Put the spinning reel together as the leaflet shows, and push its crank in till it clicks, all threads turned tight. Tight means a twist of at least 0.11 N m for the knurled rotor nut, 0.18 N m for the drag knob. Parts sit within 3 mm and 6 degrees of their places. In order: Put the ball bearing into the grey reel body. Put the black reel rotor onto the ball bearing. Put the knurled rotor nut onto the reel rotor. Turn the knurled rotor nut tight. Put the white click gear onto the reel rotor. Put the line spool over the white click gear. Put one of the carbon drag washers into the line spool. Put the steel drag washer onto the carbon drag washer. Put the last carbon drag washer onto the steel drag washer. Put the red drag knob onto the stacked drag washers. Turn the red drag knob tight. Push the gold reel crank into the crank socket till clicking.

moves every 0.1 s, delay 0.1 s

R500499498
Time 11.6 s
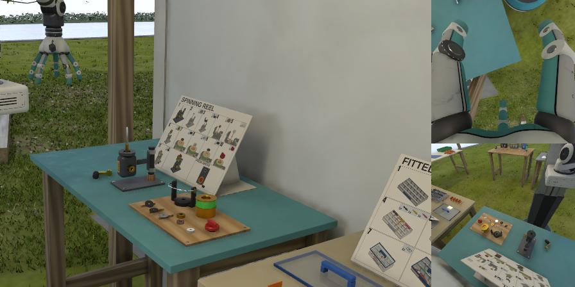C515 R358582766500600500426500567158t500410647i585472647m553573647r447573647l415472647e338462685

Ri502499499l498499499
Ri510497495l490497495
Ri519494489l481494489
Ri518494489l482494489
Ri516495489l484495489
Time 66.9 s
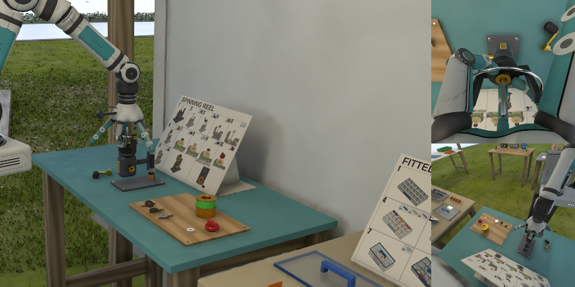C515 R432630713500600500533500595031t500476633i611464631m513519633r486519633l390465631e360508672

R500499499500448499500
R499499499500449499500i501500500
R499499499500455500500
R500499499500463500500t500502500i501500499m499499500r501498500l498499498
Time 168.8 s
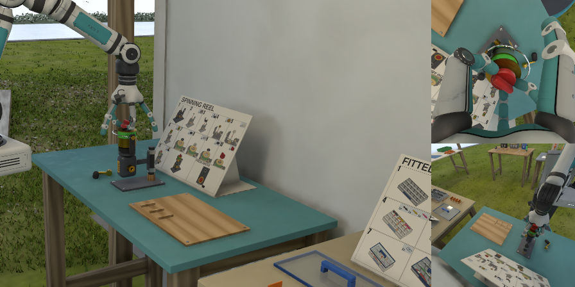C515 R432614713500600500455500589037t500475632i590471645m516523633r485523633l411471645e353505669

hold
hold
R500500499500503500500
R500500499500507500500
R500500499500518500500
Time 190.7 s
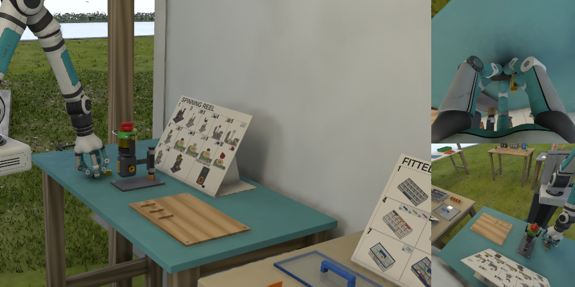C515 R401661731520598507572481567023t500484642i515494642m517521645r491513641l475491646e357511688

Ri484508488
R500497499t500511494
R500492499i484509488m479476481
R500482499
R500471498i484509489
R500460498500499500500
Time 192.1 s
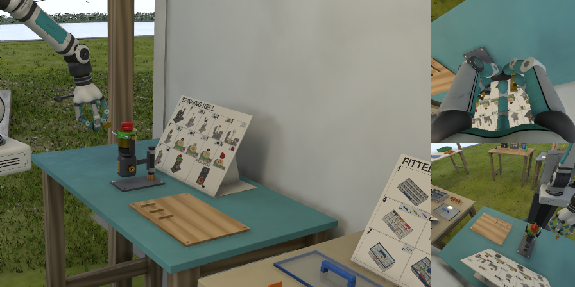C515 R401614731520597510563480575023t500484642i514494642m516521645r490513641l475490646e332502657

R522465472501495500500
R529480463500495500500m479475480r510486490l532514478
R533491457500495500500
R535498455500495499500
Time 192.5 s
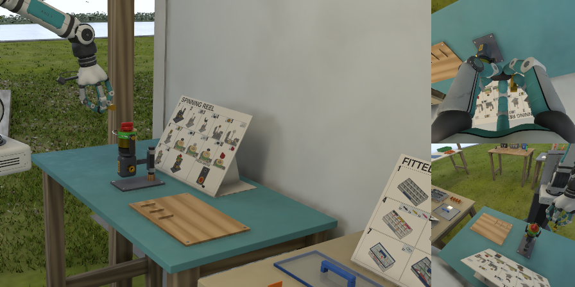C515 R408599720520597512557479579023t500484642i514494642m516521645r490513641l475491646e324502650

R536500454500495499500
R535500455500495499500t499510494i486510489
R535501455500495499500
R534507456499495499500
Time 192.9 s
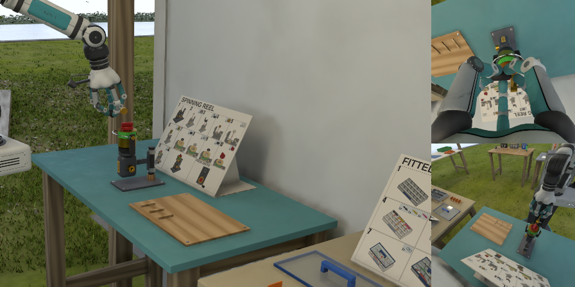C515 R422598701519597515551477583023t500485642i514494642m516521645r490513642l475491646e323502653

R531516459499495499500t499509495i486510490m478475479l532514477
R525529468500495499500t499509495
R516543480500495499500t499509495
R507553490500495499500t499509495
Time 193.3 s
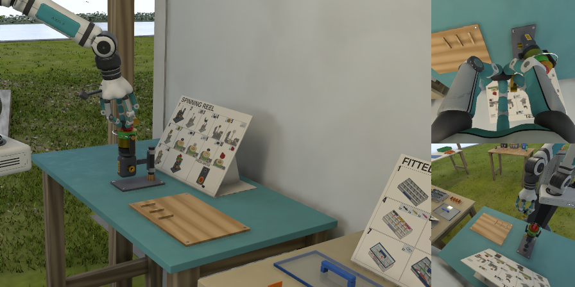C515 R434604683518597517544477587023t500484642i515495642m516521645r490513642l475491646e331502657

R502557497500495499500t499509495
R500557500500496499500t499509494i487509490
R499556501500497499500t499509494
R498550503500498500500t499509495
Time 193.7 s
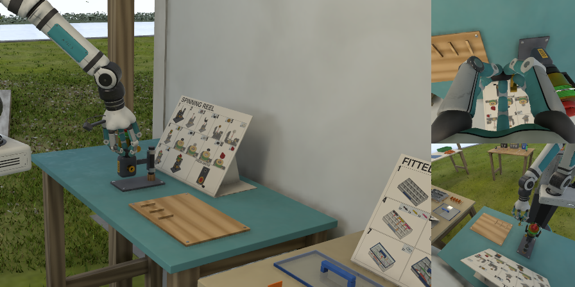C515 R436625681518597518538476589023t500484642i515495642m516521645r490513642l475491646e346503659

R497541508t499509495m478474478
R497528511t499509495
R496514512500500499500t499509495i487510491
R496504509t499509495
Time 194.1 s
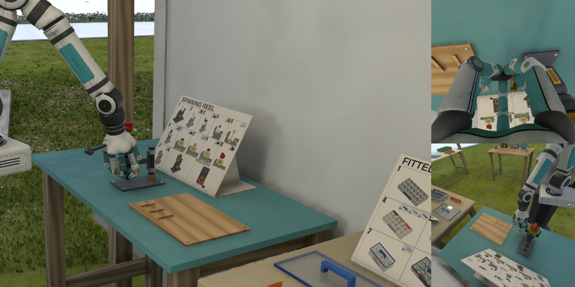C515 R435644683517597519536476590023t500484642i515495642m516521645r490513642l475491646e360507662

R497500505t499509495
Rt499509495l532514476
Rt499509495
Rt499508495i488510491
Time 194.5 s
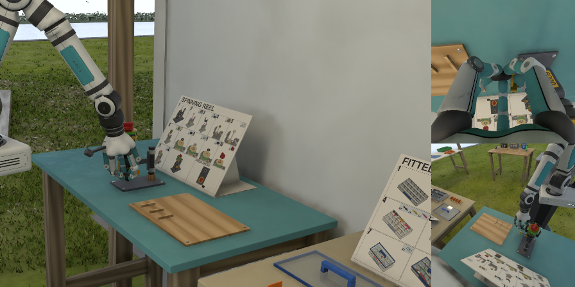C515 R434647687518597519536476590023t500484642i515495642m516521645r490513642l475491646e361507663

R499499501500500501500t499508496l532514477
R497498505499499503500t499508496
R495498507498499504500t499508496
R495499507t499508495
R495499506t499508495
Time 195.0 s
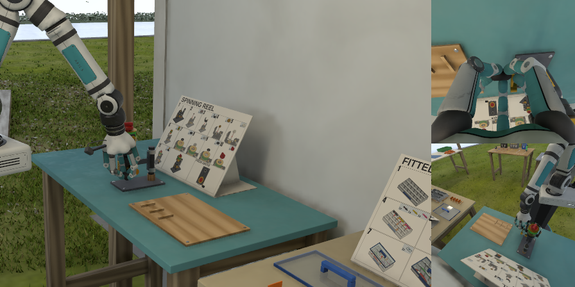C515 R433646689514597517536479591023t500484643i515495642m516521645r490513642l475491646e361507663

R496499504t499508495i488509491m478474477l532515476
R497499503t499508495
Rt499508495
Rt499508496
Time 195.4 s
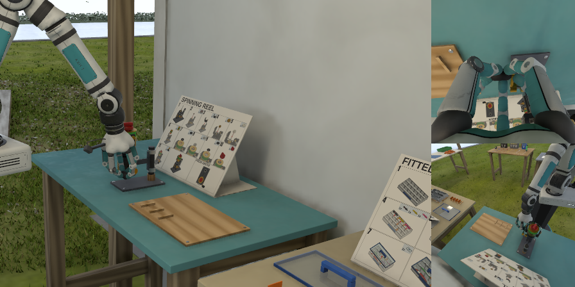C515 R432646691514598517536479591023t500484642i515495642m516522645r490513642l475491646e360507664

Rt499508496m479474478
Rt499508496i489509492r511486490
R499499500501500500500t499511493i485510489m476471473r513483486l536517470
R499499502503500501500t499511493i484510488m476470472r513482485l537517469
R498498503504498501500t499511493
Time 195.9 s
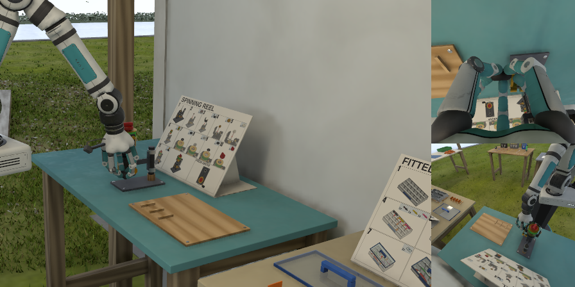C515 R432646691514597518536479591023t500484643i515495642m516521645r491513642l475491645e360507664

R497498504502494500500t499511494m476471473l536516471
R497499504500491499500t499510494m475471472r513481485
R497500504499490499500t499510494m477473475
R497500504500489499500t498511494r514482485l535519472
